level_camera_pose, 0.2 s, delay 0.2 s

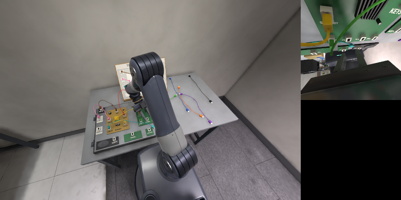R -21 615 347, 46 69 -56, 77 0 64, 32. Base. Head -15 51. Camera 722, 0 78 63, 100 0 0
R495654337546569444577500564032 B500500500 E500500

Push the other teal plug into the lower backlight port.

R496654335544569442579500561025
